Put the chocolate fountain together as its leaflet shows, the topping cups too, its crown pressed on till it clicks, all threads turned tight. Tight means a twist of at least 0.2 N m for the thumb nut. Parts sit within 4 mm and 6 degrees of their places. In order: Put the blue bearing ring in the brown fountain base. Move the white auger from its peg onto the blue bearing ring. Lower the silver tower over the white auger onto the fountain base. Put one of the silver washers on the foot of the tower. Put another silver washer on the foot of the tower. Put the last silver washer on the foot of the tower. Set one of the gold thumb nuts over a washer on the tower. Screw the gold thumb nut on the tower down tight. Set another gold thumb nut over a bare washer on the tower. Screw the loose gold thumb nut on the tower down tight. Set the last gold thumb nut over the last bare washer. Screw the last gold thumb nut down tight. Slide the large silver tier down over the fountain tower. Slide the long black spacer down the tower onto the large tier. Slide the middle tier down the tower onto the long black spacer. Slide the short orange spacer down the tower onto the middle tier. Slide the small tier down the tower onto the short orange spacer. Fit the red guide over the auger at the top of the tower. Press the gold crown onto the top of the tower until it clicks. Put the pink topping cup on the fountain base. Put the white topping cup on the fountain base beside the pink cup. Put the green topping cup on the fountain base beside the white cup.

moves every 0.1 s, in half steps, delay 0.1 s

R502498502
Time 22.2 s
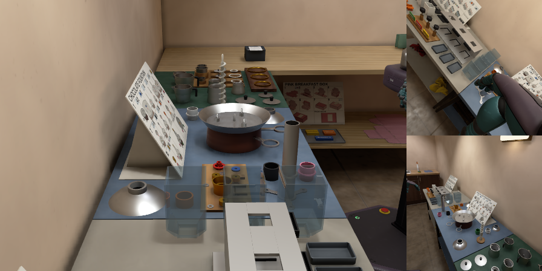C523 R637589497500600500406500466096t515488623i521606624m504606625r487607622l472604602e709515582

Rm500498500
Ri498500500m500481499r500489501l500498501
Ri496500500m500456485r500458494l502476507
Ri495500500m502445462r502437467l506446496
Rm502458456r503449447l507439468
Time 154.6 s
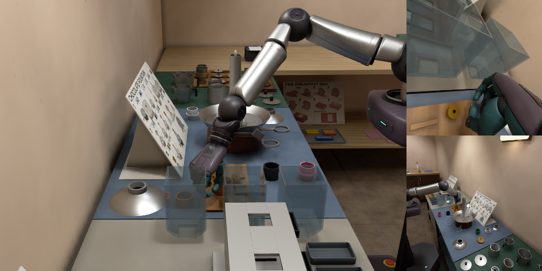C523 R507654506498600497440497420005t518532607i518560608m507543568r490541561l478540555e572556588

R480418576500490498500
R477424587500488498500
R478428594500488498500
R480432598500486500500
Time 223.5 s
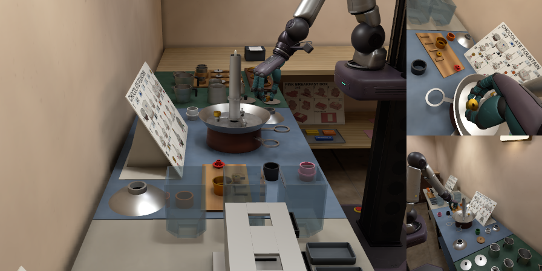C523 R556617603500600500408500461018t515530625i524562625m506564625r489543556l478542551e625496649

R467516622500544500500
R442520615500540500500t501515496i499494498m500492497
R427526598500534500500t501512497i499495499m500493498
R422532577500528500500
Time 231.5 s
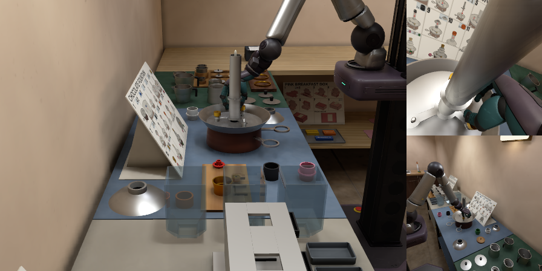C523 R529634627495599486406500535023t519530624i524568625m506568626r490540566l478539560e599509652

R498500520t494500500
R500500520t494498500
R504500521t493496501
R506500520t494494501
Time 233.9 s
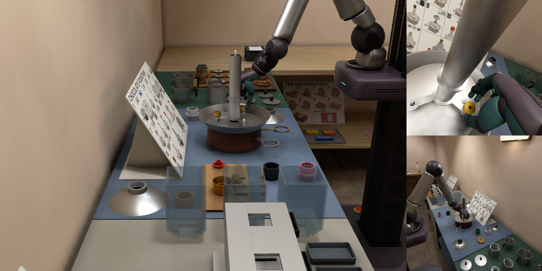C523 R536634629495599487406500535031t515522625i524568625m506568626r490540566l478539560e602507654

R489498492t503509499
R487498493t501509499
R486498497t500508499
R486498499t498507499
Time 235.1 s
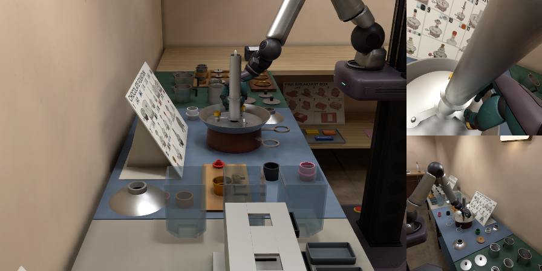C523 R529634627495599486406500535024t518529624i524568625m506568626r490540566l478539560e599509653

R498500522t493498500
R502500523t492497501
R506500522t492495501
R508502522t493494501
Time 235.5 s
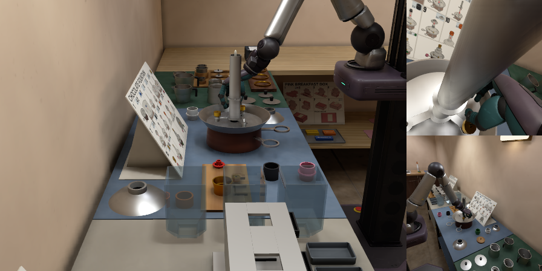C523 R528634629495599486406500535021t516532623i524568625m506568626r490540566l478539560e599509654

R510502520t494492501
R513502517t495491501
R516502513t497490501
R516502511t499489501
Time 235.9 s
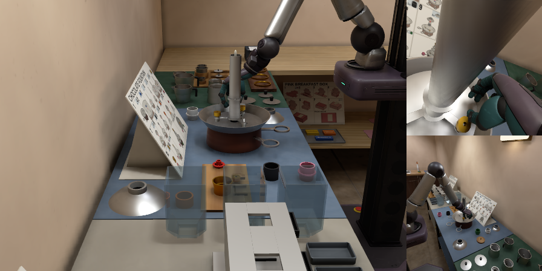C523 R529634632495599487406500535022t511531623i524568625m506568626r490540566l478539560e600509655

R519502508
R519500506t502490501
R520500502t503491501
R519500497t505493501
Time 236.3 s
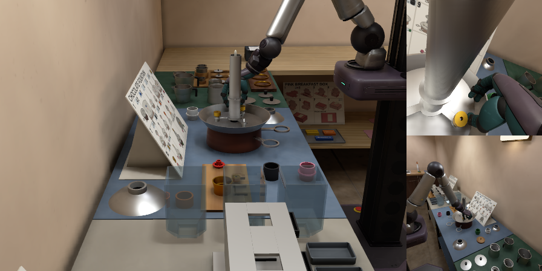C523 R531634633495599487406500535030t510523624i524568625m506568626r490540566l478539560e601508656

R517500495t505497501
R515500495t506500501
R514498492t506501501
R512498490t506502501
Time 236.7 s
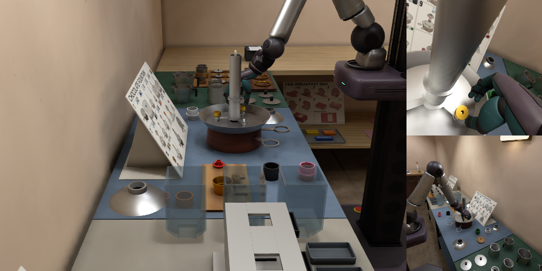C523 R534634633495599487406500535034t512519625i524568625m506568626r490540566l478539560e601507656

R510498488t505504500
R509500485t505504500
R505500483t506505499
R503500484t506505499
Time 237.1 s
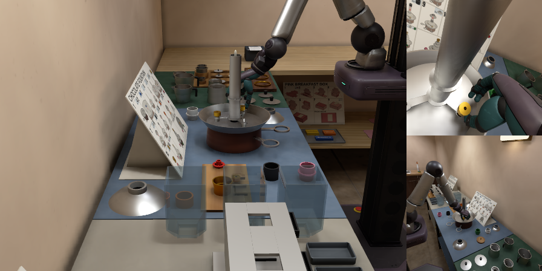C523 R536634631495599487406500535032t513522625i524568625m506568626r490540566l478539560e602507655

R499498484t506506499
R498498489t506506499
Rt505507499
Rt504508499
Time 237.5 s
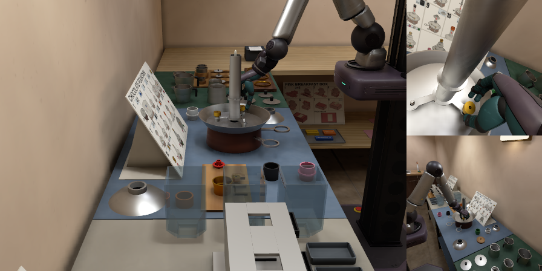C523 R536635629495599487406500535031t516522625i524568625m506568626r490540566l478539560e601507654

Rt503509499
hold
Rt502510498
Rt501510498
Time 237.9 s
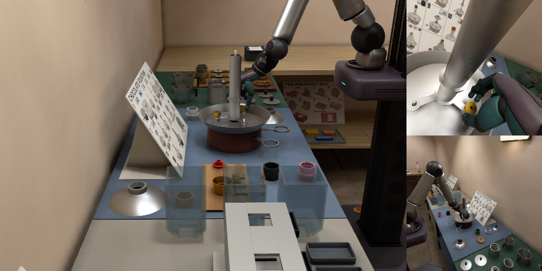C523 R536635628495599487406500535030t517523625i524568625m506568626r490540566l478539560e601507654

Rt501510498
R498498500t501511498
R495498495t501511498
R493498493t500511498
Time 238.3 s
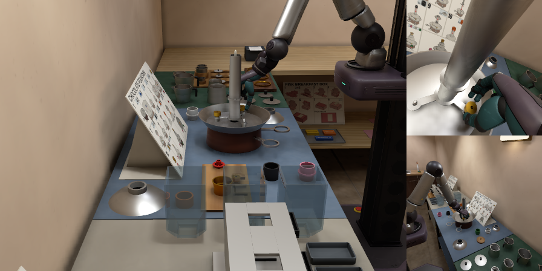C523 R536635628495599487406500535029t516524625i524568625m506568626r490540566l478539560e601508654

R487498492t501511497
R485498495t501511497
R482498499t501511497
R482496501
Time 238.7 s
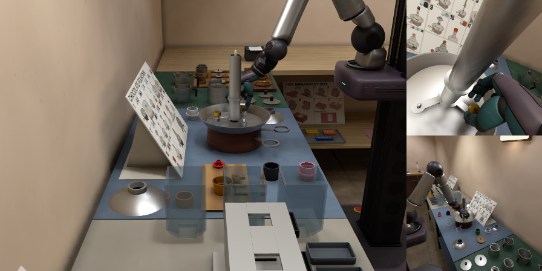C523 R534635626496599486406501535027t517526624i524568625m506568626r490540566l478539560e600508653

R483496505t498509498
R484498507
R484498509t496506499
R486498512t496504499
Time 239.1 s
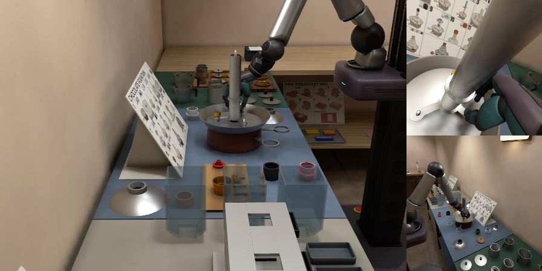C523 R532635626495599486406500535022t518531623i524568625m506568626r490540566l478539560e599509653

R487498514t495502500
R489498516t495500500
R490500519t494499500
R492500521t494497500
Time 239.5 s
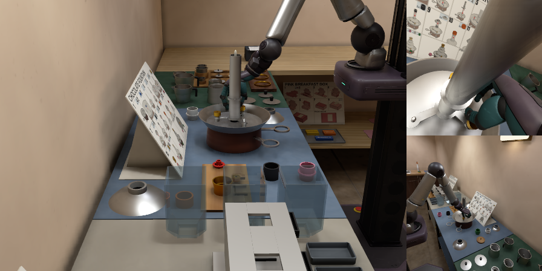C523 R529634627495599486406500535021t517532623i524568625m506568626r490540566l478539560e599509653

R496500522t494496500
R500500522t494495501
R504500521t493494501
R506502522t493493501
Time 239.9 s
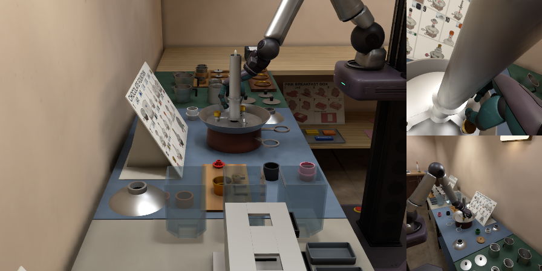C523 R528634629495599486406500535021t516532623i524568625m506568626r490540566l478539560e599509654

R508502520t493491501
R511502518t494490501
R514502515t496489502
R516502511t497488502
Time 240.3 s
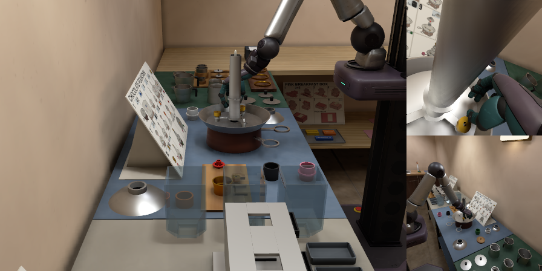C523 R529634632495599487406500535023t511530623i524568625m506568626r490540566l478539560e599509656

R519502510t499489502
R519502506t501489501
R520500502t503490501
R518500499t504492501
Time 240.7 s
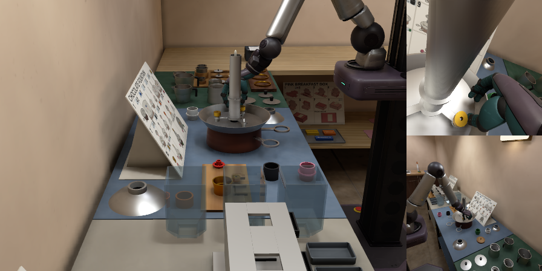C523 R531635633495599487406500535030t509523625i524568625m506568626r490540566l478539560e600508657

R519498497t505495501
R517500495t506497500
R516498493t507500500
R514500492t506502500
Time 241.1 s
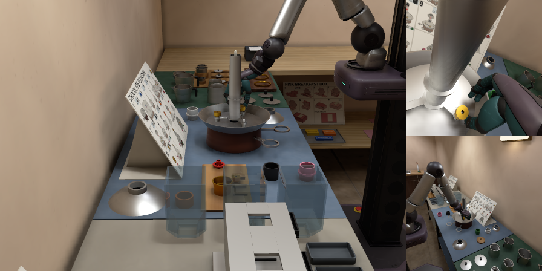C523 R534635633495599487406500535034t512519625i524568625m506568626r490540566l478539560e601508657

R512498488t506503500
R508500487t505505500
R507498487t505506499
R503500484t505506499
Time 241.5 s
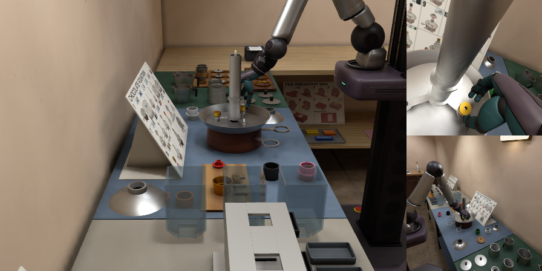C523 R535635631495599487406500535033t514520625i524568625m506568626r490540566l478539560e601507656

R501498484t505507499
R497498483t505507499e497502483
R495498485t505508499
R492498488t504509499
